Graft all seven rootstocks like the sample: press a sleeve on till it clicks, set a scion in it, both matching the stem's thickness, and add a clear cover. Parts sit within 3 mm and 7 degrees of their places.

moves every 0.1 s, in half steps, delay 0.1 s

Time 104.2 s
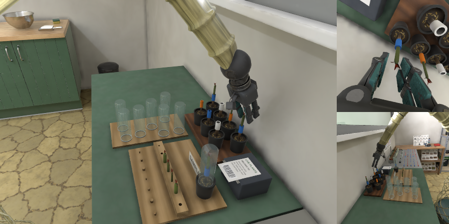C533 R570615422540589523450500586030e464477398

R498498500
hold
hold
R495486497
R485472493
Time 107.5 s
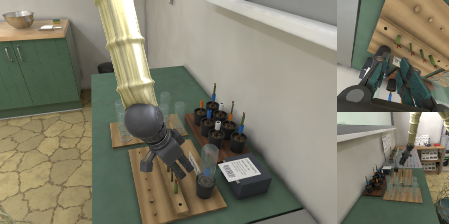C533 R509626369540589523450500587027e450470405

hold
hold
R500512500
R500526500
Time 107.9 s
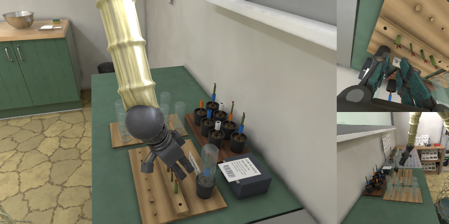C533 R509627369540588523450500587027e451472406

R500538500
R500542500
R498544500e519550518
R498540500e517546518
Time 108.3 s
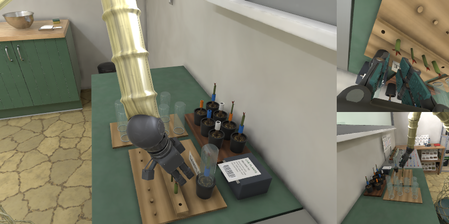C533 R509634369540589523450500587027e455479408

R500530500e511536515
R500518500
R498508500
R498502500
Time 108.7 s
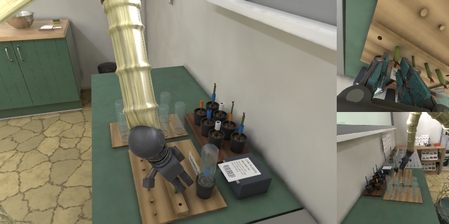C533 R509641369540589523450500587027e457487411

hold
R500500500500500500491
hold
hold
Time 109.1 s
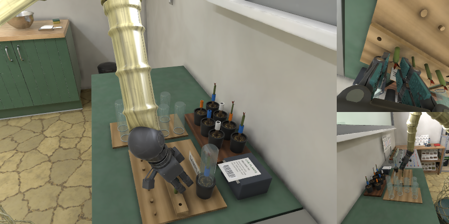C533 R509642369540588523450500587019e458487411

hold
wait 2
R498484500
R498466500
R498442500
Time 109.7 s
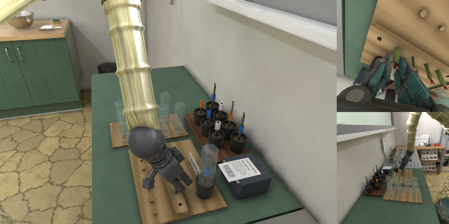C533 R509641369540589523450500587019e457486411

R500422500e466418466
R500404502e453398455
R501396504e444390445
R507394516e440390436
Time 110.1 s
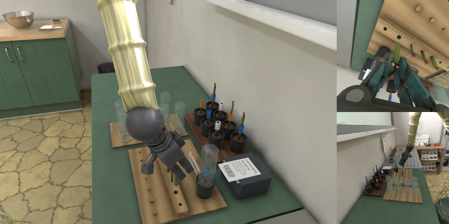C533 R509625369540588523450500587019e450469404

R514398528e440396428
R525410544e449410423
R534424561e464428423
R545444575e486450432
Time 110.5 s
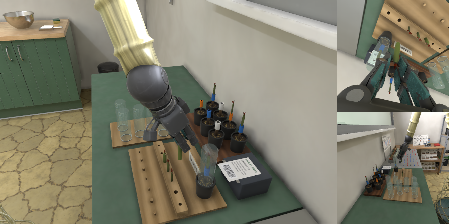C533 R512603375540588523450500587019e437446389

R549464586e511470439
R552482591e534488448
R551494593e552502450
R551502593e573512438
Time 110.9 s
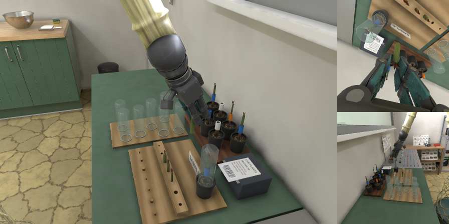C533 R524594396540589523450500587019e442439372

R551504593e591522421
R551504593e596536427
R553506593e587546449
R551506593e575554477
